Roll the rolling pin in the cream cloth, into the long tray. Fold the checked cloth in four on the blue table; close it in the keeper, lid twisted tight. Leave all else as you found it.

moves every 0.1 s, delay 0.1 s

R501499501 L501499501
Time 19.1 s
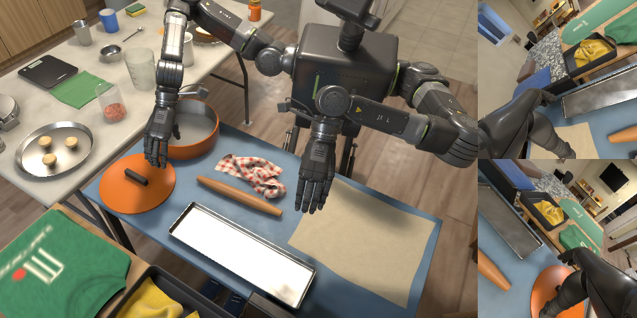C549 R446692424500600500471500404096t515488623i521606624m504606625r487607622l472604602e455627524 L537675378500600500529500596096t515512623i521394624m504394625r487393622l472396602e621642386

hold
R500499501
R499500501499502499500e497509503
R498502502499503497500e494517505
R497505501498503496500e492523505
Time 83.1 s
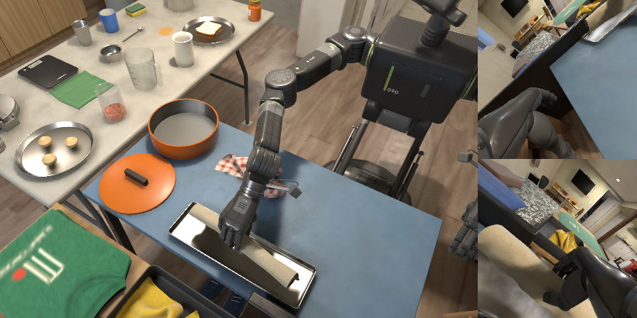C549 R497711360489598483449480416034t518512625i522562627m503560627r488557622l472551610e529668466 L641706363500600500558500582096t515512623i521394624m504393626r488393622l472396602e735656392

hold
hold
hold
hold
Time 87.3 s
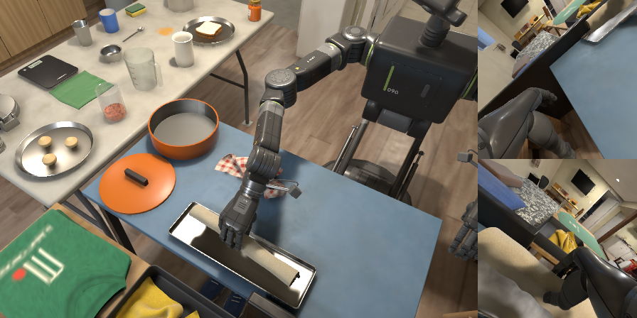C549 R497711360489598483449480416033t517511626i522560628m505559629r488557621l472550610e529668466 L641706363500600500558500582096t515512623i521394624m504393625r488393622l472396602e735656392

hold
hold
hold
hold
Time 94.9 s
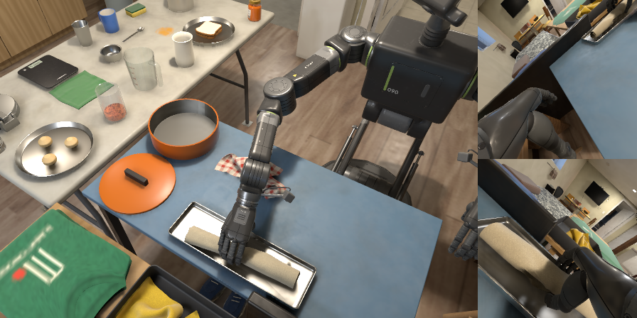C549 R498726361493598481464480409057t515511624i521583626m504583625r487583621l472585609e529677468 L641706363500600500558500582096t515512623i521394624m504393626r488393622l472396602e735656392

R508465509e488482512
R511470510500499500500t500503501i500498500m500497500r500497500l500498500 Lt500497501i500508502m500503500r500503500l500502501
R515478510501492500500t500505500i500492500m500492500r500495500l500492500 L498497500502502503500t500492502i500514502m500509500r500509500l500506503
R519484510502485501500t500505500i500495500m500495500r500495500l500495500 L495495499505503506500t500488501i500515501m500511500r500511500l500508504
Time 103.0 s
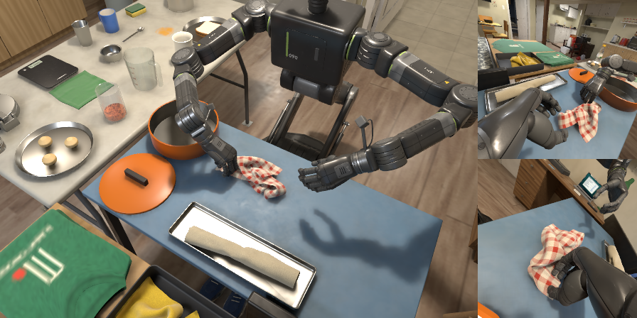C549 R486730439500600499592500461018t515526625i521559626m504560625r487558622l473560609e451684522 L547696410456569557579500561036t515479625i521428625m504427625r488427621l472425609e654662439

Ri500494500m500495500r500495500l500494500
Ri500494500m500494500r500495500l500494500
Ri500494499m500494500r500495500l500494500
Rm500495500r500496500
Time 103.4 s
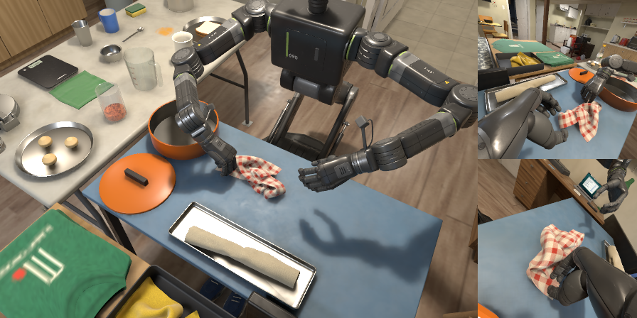C549 R486730439500600499592500461011t515526625i521551626m504553626r487551622l472553610e451684522 L547696410456569557579500561036t515479625i521428625m504427625r488427621l472425609e654662439

Rt500505500i500499500m500499500
Rt501516496i499494498m500498498
Rt502528491i498488495m500495497
Rt504534486i498484492m501492496
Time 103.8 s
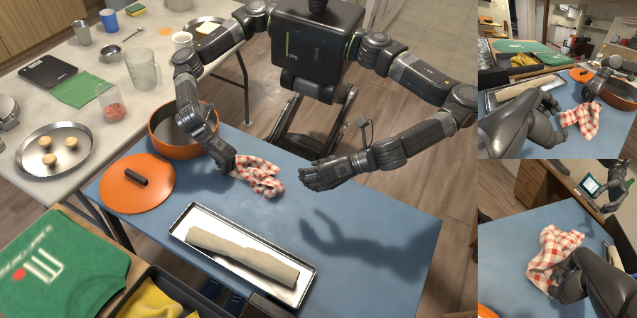C549 R486730439500600499592500461003t515529625i521546624m504549625r487547622l473549610e451684522 L547696410456569557579500561036t515479625i521428625m504427625r488427621l472425609e654662439

hold
Rt504530487
Rt503530487m500493496
hold
Rt503530487m500492496
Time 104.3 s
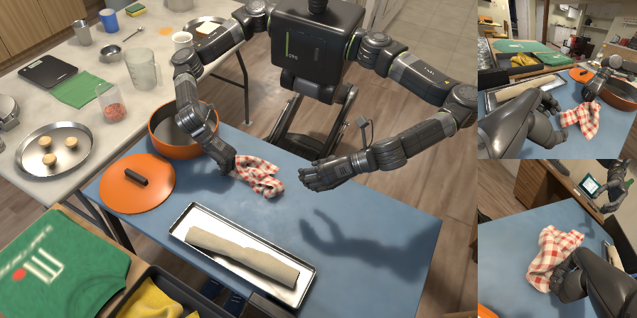C549 R486730439500600499592499461000t516534624i521546624m505547624r487547622l473549610e451685522 L547696410456569557579500561036t515479625i521428625m504427625r488427621l472425609e654662439

hold
R500502502t503530487
R500496503
R500487503e497491499
R500475502
R500466501t503529487
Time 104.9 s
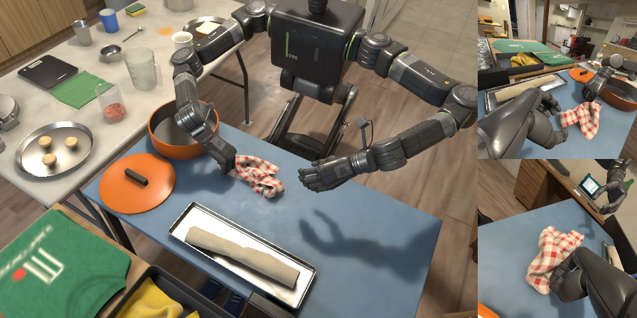C549 R486729440500600500592499461000t516535624i521547624m505547624r487547622l473549610e450683522 L547696410456569557579500561036t515479625i521428625m504427625r488427621l472425609e654662439

R500464502
R500472502
R500485501
hold
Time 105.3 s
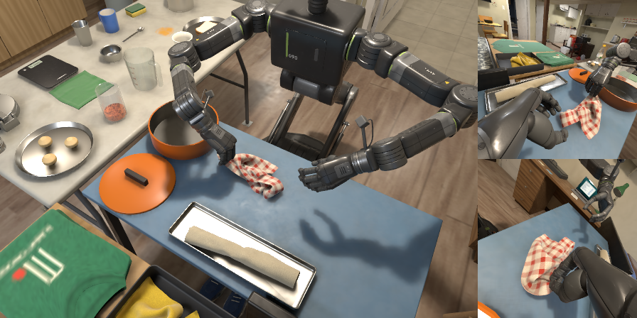C549 R486716440500600499592499461000t516536624i521547625m505547624r487547622l473549610e449677522 L547696410456569557579500561036t515479625i521428625m504427625r488427621l472425609e654662439

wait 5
L500499501
hold
hold
R505481502499498501500
R510463503497495502500
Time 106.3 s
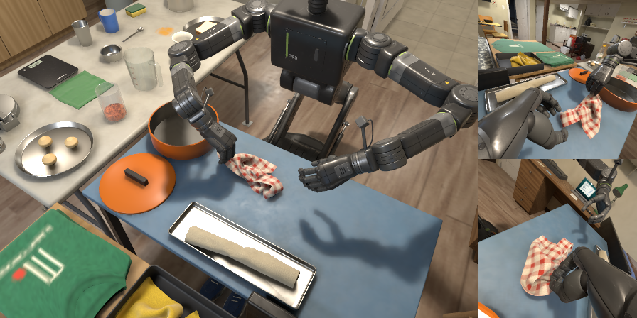C549 R486715440501600500592499461000t516536624i521547625m505547624r487547622l473549610e449677521 L547696410456569557579500561036t515479625i521428625m504427625r488427621l472425609e654662439

R513452503496494503500e500473494
R513453504497494503500e502474493
R513453504497494503500e504475492
R513453504497493503500e506477490
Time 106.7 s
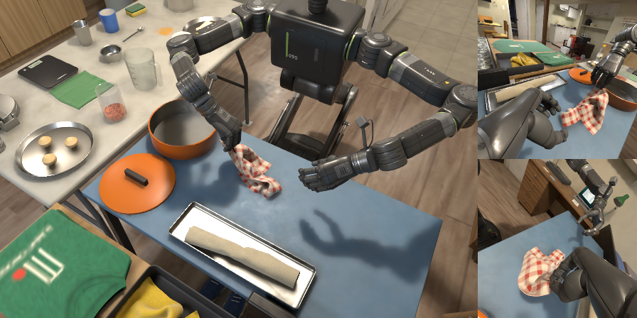C549 R490699440497600495595501468000t516536624i521547625m505547624r487547622l473549610e449668519 L547696410456569557579500561036t515479625i521428625m504427625r488427621l472425609e654662439

R513453504497493502500e506475491
R513454504497494502500
R513454504497494503500
R514454504497494503500
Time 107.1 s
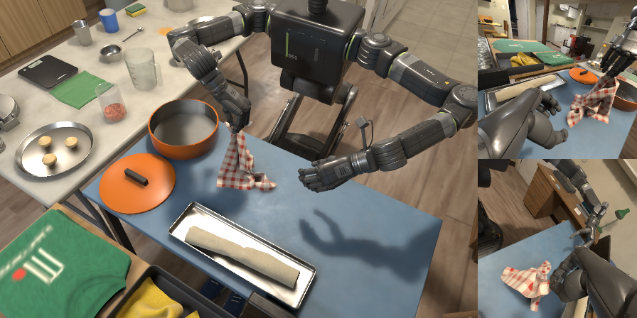C549 R495680441494599491597503476000t516536624i521547625m505547624r487547622l473549610e451658516 L547696410456569557579500561036t515479625i521428625m504427625r488427621l472425609e654662439

R515455504497494503500
R515456504497495502500
R515457504497495502500e515470491
R515458504497495503500
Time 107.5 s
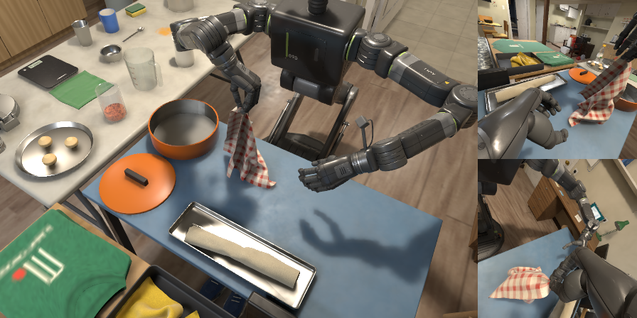C549 R501662442491599486599507484000t516536624i521547625m505547624r487547622l473549610e456648512 L547696410456569557579500561036t515479625i521428625m504427625r488427621l472425609e654662439

R515459505498495503500
R515462504498495503500
R514468503497495503500
R512475504497495503500 L499499501
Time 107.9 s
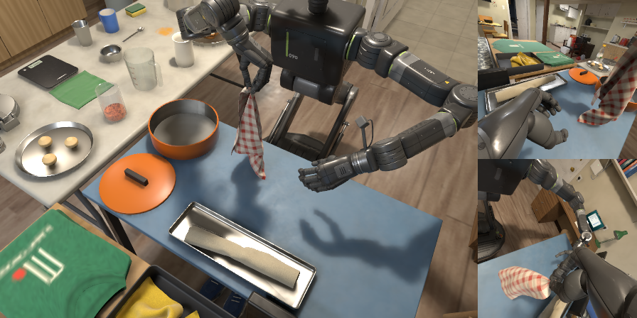C549 R507646443488598482599510491000t516536624i521547625m505547624r487547622l473549610e463637509 L547696410456569557579500561036t515479625i521428625m504427625r488427621l472425609e654662439

R508486504 L496499497501503501500
R505496503 L492499494503505502500
R503506501 L489499491504506502500
R501513501 L489499491504507502500
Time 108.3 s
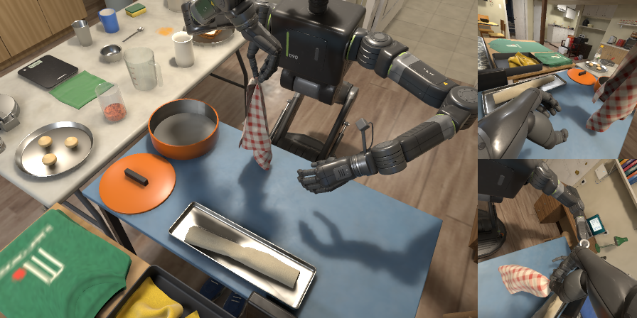C549 R511640444487597479599513495000t516536624i521547625m505547624r487547622l473549610e466633508 L546696409457568560581500558036t515479625i521428625m504427625r488427621l472425609e651663438

R500517502 L489499491503507502500
R500517502 L490500492503506502500
R500511502 L494498496502504502500
L498498499
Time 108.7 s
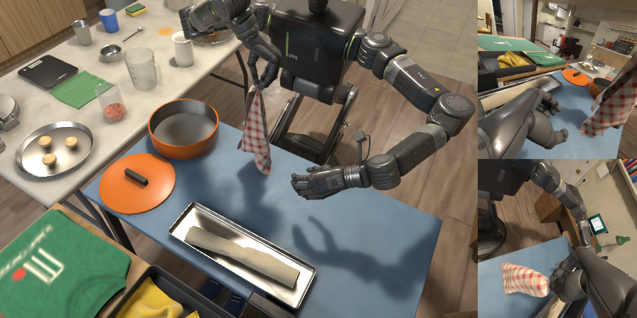C549 R512646443487597479599512495000t516536624i521547625m505547624r487547622l473549610e464637508 L542696405461563567586500550036t515479625i521428625m504427625r488427621l472425609e642665433

hold
hold
hold
hold
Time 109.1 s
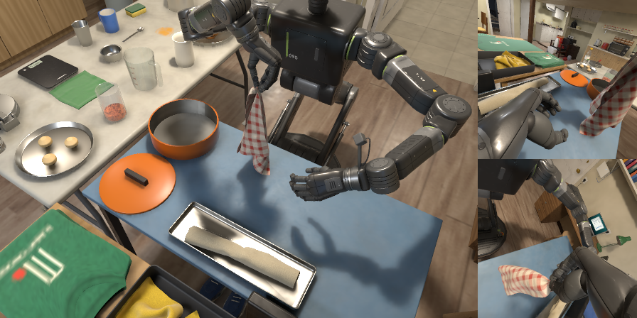C549 R512647444487597479599512495000t516536624i521547625m505547624r487547622l473549610e463638508 L542696404461562568587500549036t515479625i521428625m504427625r488427621l472425609e641666433

hold
L500499502
hold
R499499502
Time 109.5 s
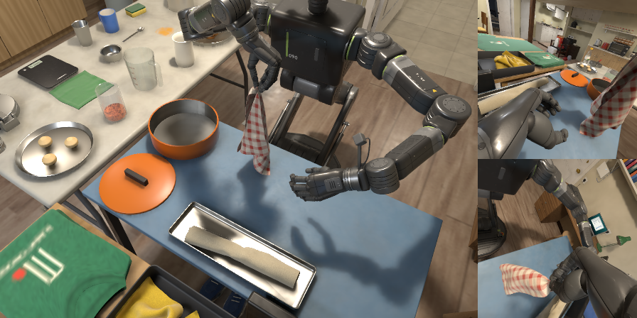C549 R512647443487597479599512495000t516536624i521547625m505547624r487547622l473549610e463638508 L541696404461562568587500549036t515479625i521428625m504427625r488427621l472425609e641666433

hold
hold
hold
hold
hold
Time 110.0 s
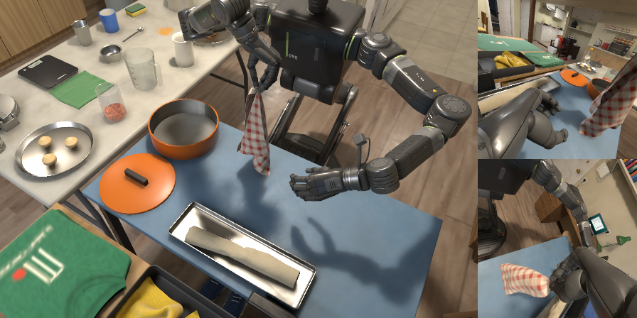C549 R512647444487597479599512495000t516536624i521547625m505547624r487547622l473549610e463638508 L542696404461562568587500549036t515479625i521428625m504427625r488427621l472425609e641666433

hold
hold
hold
hold
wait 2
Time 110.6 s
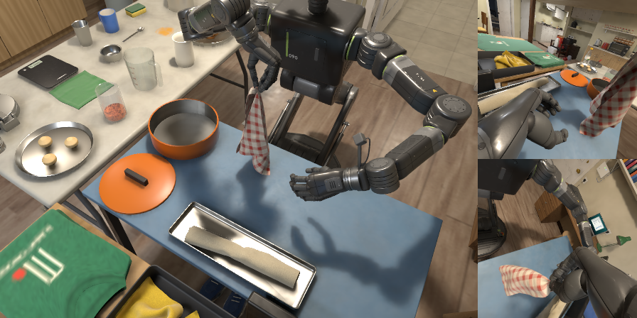C549 R512647444487597479599512495000t516536624i521547625m505547624r487547622l473549610e463638508 L542696404461562568587500549036t515479625i521428625m504427625r488427621l472425609e641666433

hold
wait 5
L496500514500493500500t500498499i500499500r500502500l500501500
L492502526500485499500t500493499i500501500m500501500
L490503534500481500500t500499500m500502500
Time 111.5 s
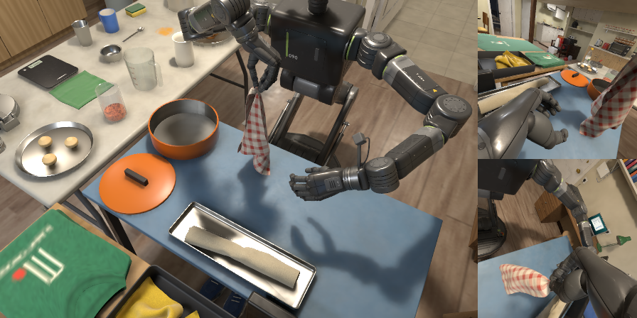C549 R511647443487597479599512495000t516536624i521547625m505547624r487547622l473549610e463638508 L541697406459562567586500552036t515478624i521427625m504427625r488428621l472426609e643666433

L490502534500481500500t500498500i500501500m500501500
L490503532500483500500t500503500i500501500m500501500e516485509
Re500497501 L490503530500484500500t500502500e510479506
L491502526500486500500e504477503
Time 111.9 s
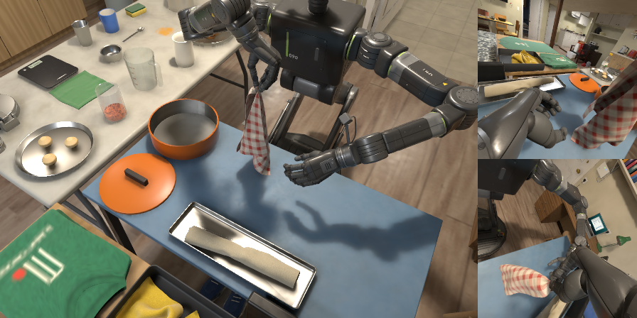C549 R512647444487597479599512495000t516536624i521547625m505547624r487547622l473549610e463638508 L536698418444563554570500572032t515475624i521429625m504429625r488429621l472426609e653662439

L493500522500488500500e502483502
L494500519500490500500
L494501518500491500500
L490504519500489500500
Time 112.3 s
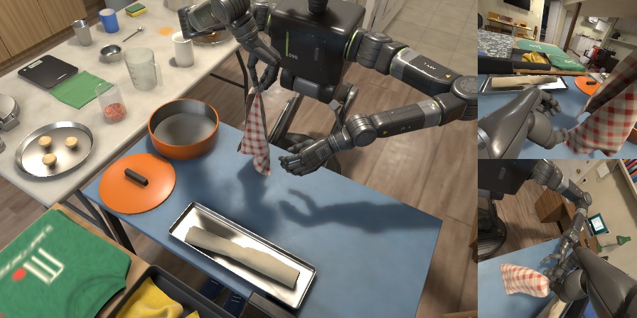C549 R512647444487597479599512495000t516536624i521547625m505547624r487547622l473549610e463637509 L533699427436563544556500583033t515477624i521429625m504429625r488429621l472426609e654655440

L486503520500485500500
L481501518500487501500
L477500514
L476501509500498501500
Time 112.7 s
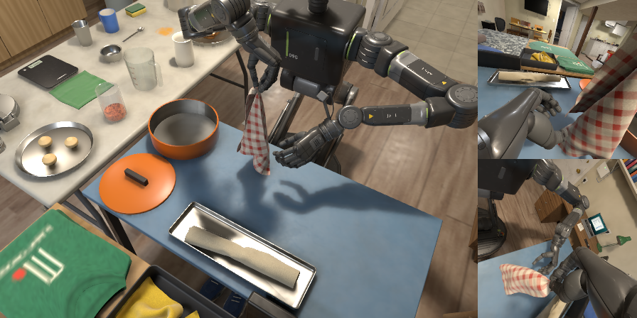C549 R512647444487597479599512495000t516536624i521547625m505547624r487547622l473549610e463637509 L528701434429563533542500591033t515477624i521429625m504429625r488429621l472426609e650662437

L479501505500499500500
L482500502
L484500500
L487500501
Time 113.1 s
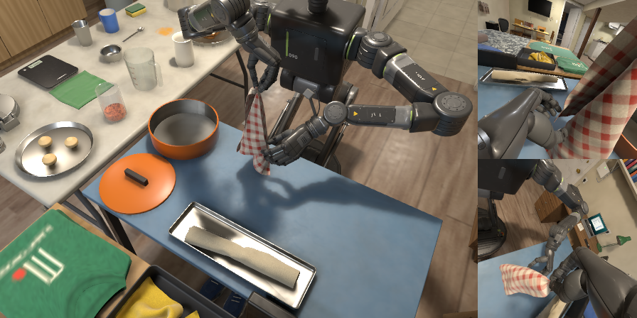C549 R512647443487597479599512495000t516536624i521547625m505547624r487547622l473549610e463637509 L519702436428562531540500592033t515477624i521429625m504429625r488429621l472426609e641664432

hold
hold
hold
hold
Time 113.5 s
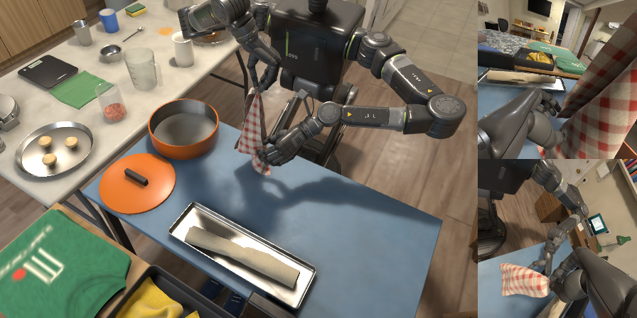C549 R512647444487597479599512495000t516536624i521547625m505547624r487547622l473549610e463637509 L516702435428562531540500592033t515477624i521429625m504429625r488429621l472426609e637665431

L500499501
hold
hold
hold
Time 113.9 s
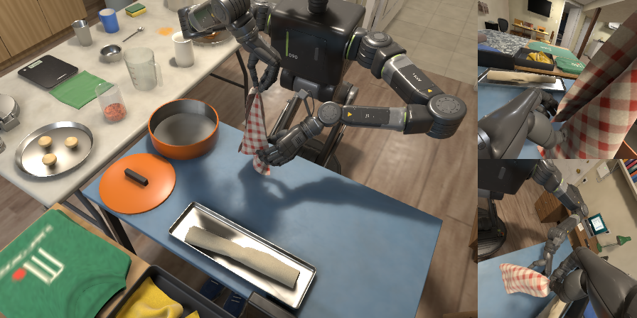C549 R512647444487597479599512495000t516536624i521547625m505547624r487547622l473549610e463637509 L516702435428562531540500592033t515477624i521429625m504429625r488429621l472426609e637665431

hold
hold
hold
hold
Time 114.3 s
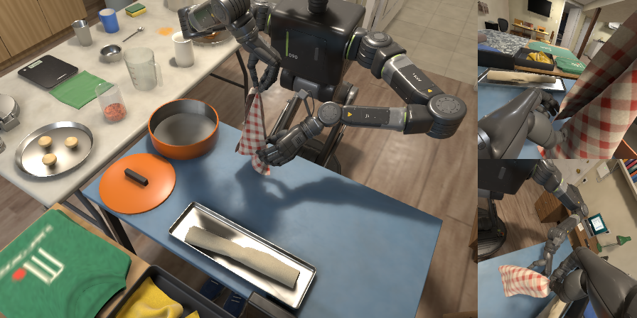C549 R512647444487597479599512495000t516536624i521547625m505547624r487547622l473549610e463637509 L516702435428562531540500592033t515477624i521429625m504429625r488429621l472426609e637665431

hold
hold
hold
hold
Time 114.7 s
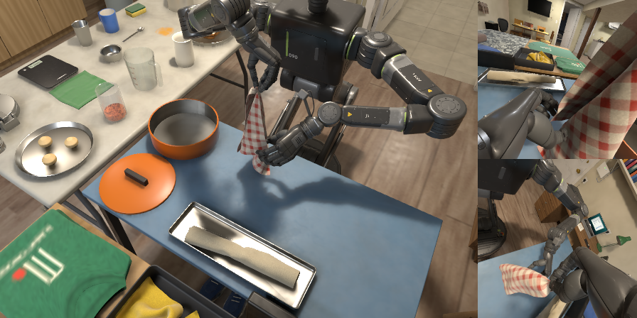C549 R512647444487597479599512495000t516536624i521547625m505547624r487547622l473549610e463637509 L516702435428562531540500592033t515477624i521429625m504429625r488429621l472426609e637665431

hold
hold
hold
hold
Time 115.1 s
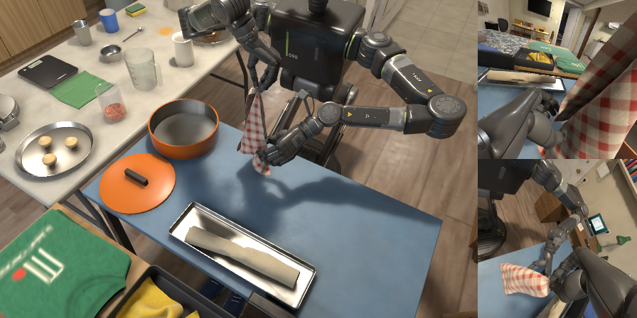C549 R512647444487597479599512495000t516536624i521547625m505547624r487547622l473549610e463637509 L516702435428562531540500592033t515477624i521429625m504429625r488429621l472426609e637665431

hold
hold
hold
hold
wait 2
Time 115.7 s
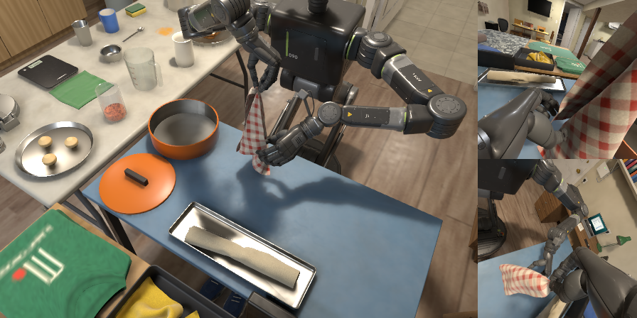C549 R512647444487597479599512495000t516536624i521547625m505547624r487547622l473549610e463637509 L516702435428562531540500592033t515477624i521429625m504429625r488429621l472426609e637665431

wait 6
Lt500498500i500501500m500502500r500502500l500503500
Rt502527488i498484492 Lt500496500i500504500m500505500r500504500l500506500
Rt502526489i498485493m500493497
Lt500496500i500504500m500505500r500504500l500505500
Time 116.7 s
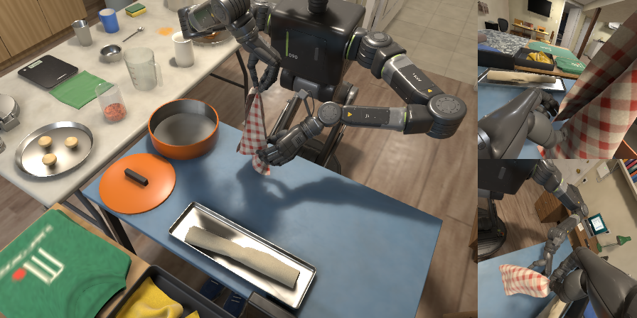C549 R512647444487597479599512495000t516536624i521547625m505547624r487547622l473549610e463637509 L516702435428562531540500592029t515475624i521431625m504431625r488431621l472429609e637665431

Rt502525490 Lt500497500i500504500m500505500r500504500l500505500
Ri498486493 Lt500497500m500505500r500504500l500505500
Lt500497500i500504500m500505500r500504500l500505500
Lt500496500i500504500m500505500r500504500l500505500
